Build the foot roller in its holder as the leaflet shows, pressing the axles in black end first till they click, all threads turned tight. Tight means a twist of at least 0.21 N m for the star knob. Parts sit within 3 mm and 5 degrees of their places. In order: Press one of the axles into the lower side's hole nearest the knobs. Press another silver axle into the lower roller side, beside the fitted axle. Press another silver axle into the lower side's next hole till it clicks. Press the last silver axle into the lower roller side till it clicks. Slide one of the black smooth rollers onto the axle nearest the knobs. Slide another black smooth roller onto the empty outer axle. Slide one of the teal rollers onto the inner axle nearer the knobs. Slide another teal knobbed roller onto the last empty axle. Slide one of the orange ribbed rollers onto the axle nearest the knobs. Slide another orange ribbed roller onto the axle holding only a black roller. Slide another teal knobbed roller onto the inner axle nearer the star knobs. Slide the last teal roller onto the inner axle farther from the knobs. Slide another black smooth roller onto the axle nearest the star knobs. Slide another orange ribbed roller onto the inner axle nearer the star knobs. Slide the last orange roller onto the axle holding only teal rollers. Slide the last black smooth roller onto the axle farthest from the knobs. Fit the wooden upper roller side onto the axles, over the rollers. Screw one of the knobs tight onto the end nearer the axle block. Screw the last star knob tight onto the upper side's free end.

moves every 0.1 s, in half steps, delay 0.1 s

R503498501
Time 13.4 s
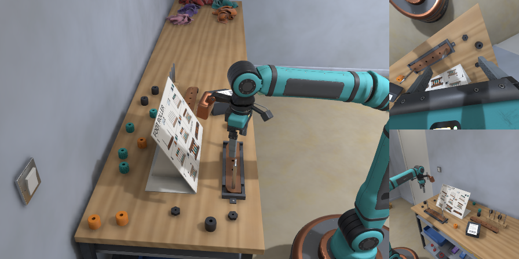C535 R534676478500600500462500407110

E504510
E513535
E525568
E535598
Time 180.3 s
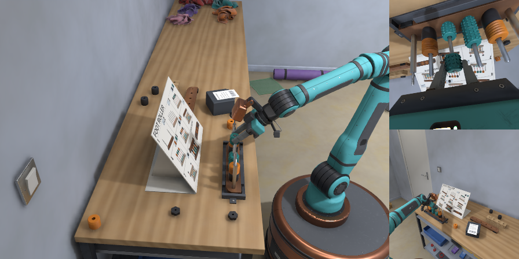C535 R536711530430571505493500400038

R502550500
R502522500
hold
hold
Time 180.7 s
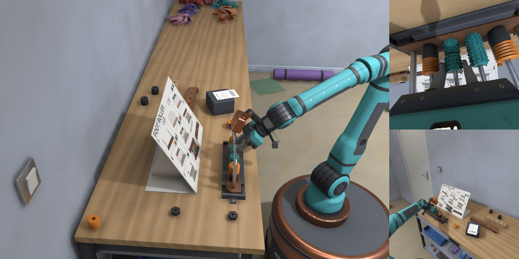C535 R536721530430571505493500400038

hold
R502498500500500500510
R502498500500500500506
hold
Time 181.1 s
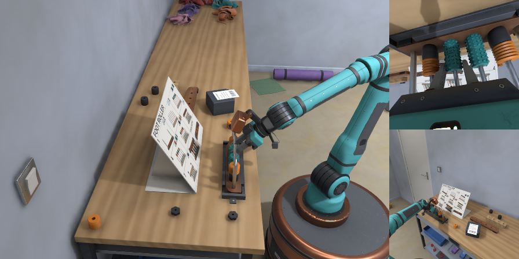C535 R536722530429571505493500400047

hold
R502480500
R502446500
R502408500
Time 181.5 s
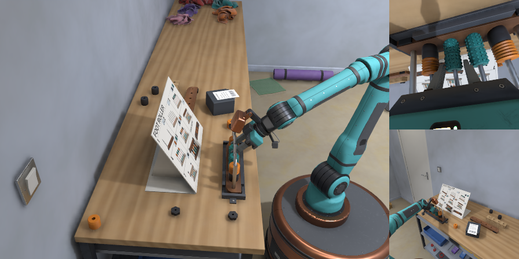C535 R536720530430571505493500400044

R502378502
R503372520500500498500
R504380550500500496500
R504408584500500494500
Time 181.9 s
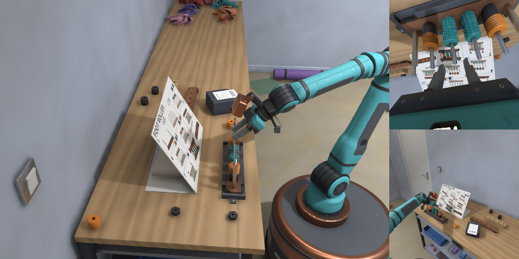C535 R536701532430571505493500400044

R504442612499500492500
R503472630499500490503
R502492640499500488500
R493502641499500488500
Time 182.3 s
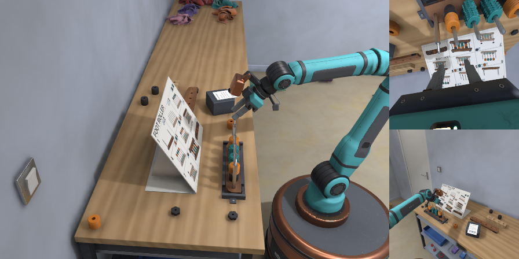C535 R537692550434575504494500400047

R481508640501502488500
R464512635501502488500
R448520630501502488500
R432524623501502488503
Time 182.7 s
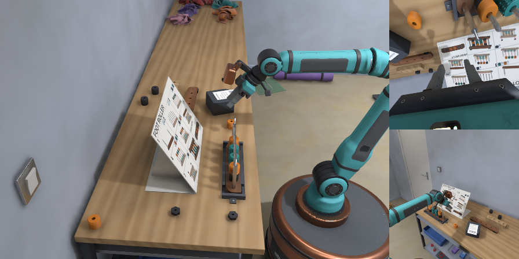C535 R533693573439580503493499400047

R419528614501500488500
R409532604501500486500
R400536595501502486500
R395536587501502486500
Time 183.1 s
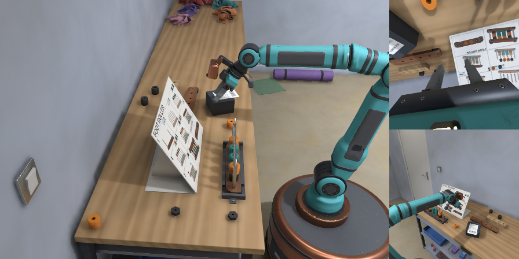C535 R519698592446584503494500400050

R391536579499502488500
R389536576499500488500
R387536574499500490500
R387536574501500490503
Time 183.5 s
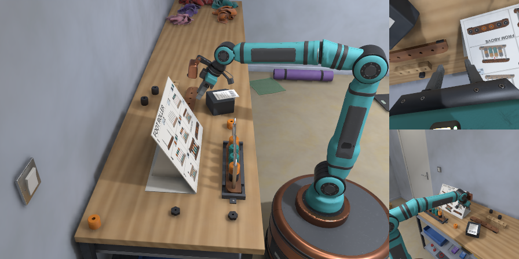C535 R501704605453588503493500400050

R389536574501500490500
R389536572499500488500
R387536572499500488500
R387536572499500490500
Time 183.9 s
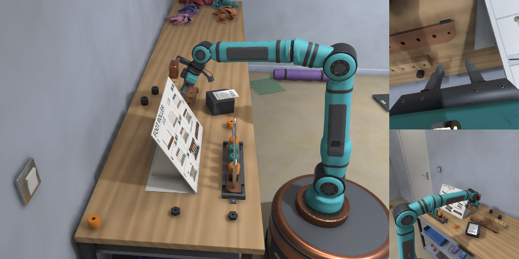C535 R481711618459591503493500400053

R387536572499500490500
R389536572499500490503
R387536574499502490500
R387536574501502490500
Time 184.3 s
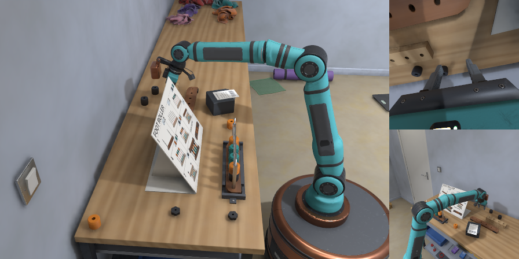C535 R462717630465594502493499400056

R387536574501500488500
R393534570501500490500
R398532564499500490500
R421524550499500492500
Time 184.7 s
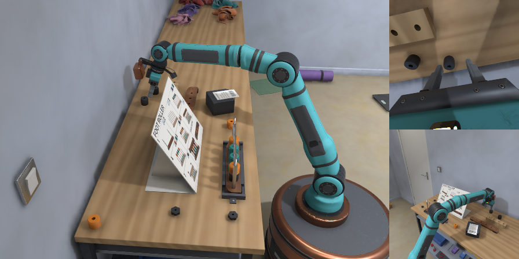C535 R443724642472596502493500400056

R454514529
hold
R498496502
hold
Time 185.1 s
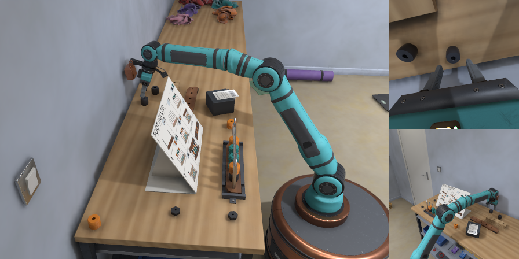C535 R435726647475597502493500400056

R500498500
R500502500
R500522500
R500544500
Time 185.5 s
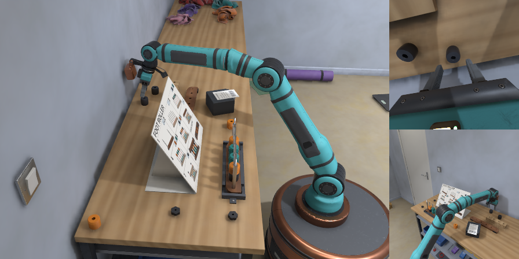C535 R434727647474597502493500400056

R500554500
R502546500
R502528500
R504512500
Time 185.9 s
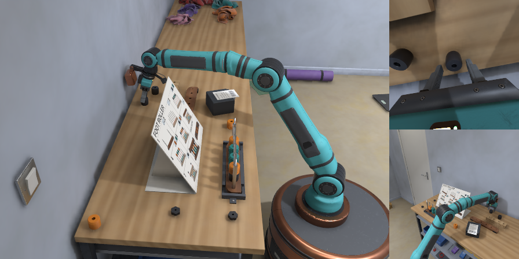C535 R434735648475597502493500400056

hold
hold
hold
R502498500500500502460
R502498498500500502460
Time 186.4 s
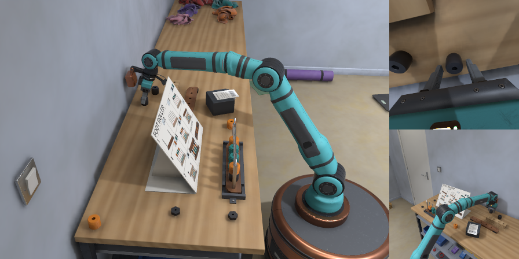C535 R434736648474597502493500400056

R502498498500500500460
R502496498500500500490
R500496500500500500490
R502496500500500500490
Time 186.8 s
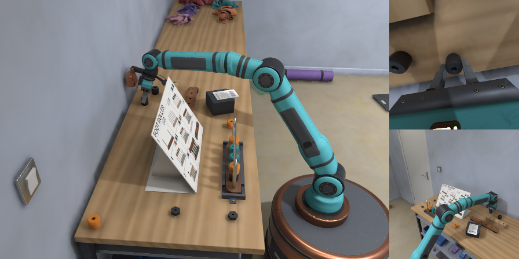C535 R434736647474597502493500400038

hold
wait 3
R512468493
R529442482
R559428462
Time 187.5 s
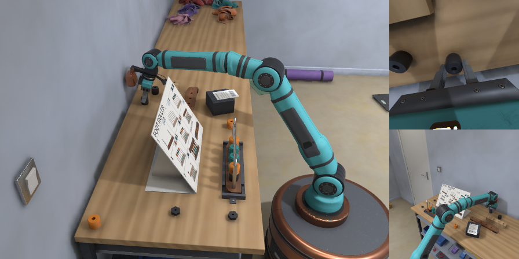C535 R435735647474597502493500400038

R586432444
R605442430
R611444426
R613446426
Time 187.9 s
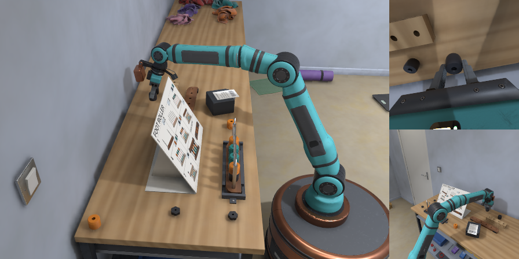C535 R449724638474596502493500400038

R613448426
R615448426
R615446425
R615446425
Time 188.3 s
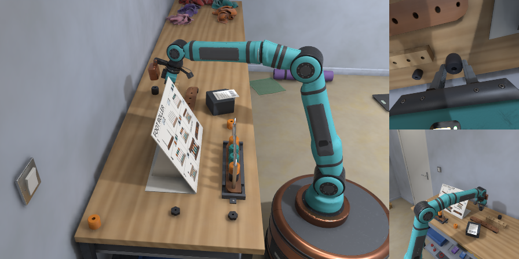C535 R468715625474596502493500400038

R613446426
R613448424
R610448420
R606452414
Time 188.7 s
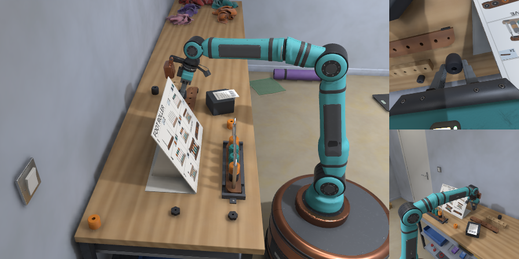C535 R487707613474596502493500400038

R602454408
R597460401
R591462395
R584468388
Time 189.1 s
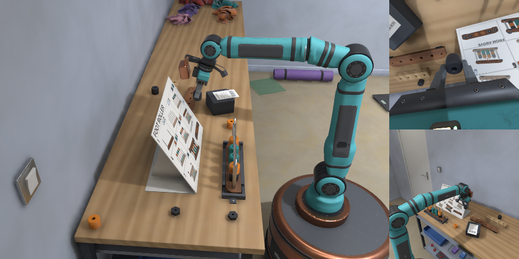C535 R503699597474596502493500400038

R578472382
R569478375
R561482371
R552488366
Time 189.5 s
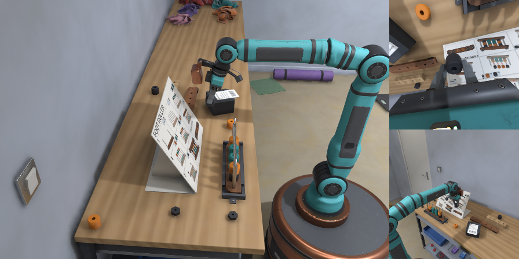C535 R516695577474597503493501400038

R546492364
R540494361
R536496359
R534498359
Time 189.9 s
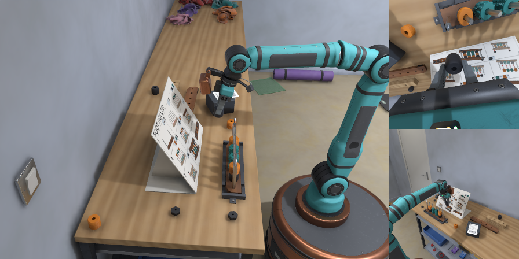C535 R523694554474597503493501400038

R534498359
R536498359
R536496359
R534496359
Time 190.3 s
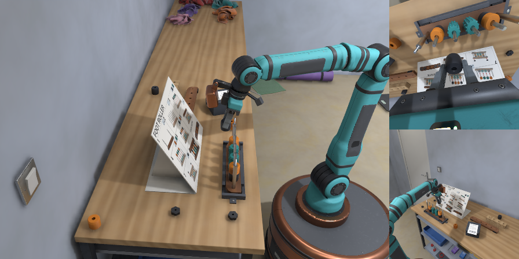C535 R529694531474597503493501400038

R534498361
R531508375
R524516396
R515516433
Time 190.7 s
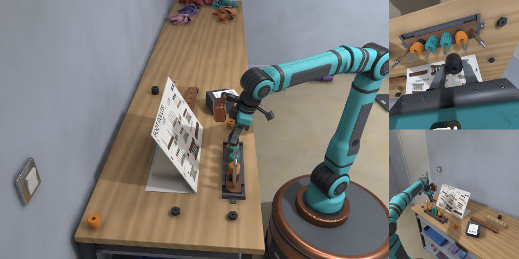C535 R534695509474597503493501400038

hold
hold
hold
hold
R502502500
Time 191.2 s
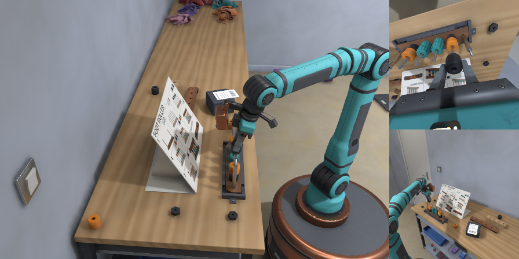C535 R535697502474597502493500400038

R502508500
R502518502
R502530502
R502558502
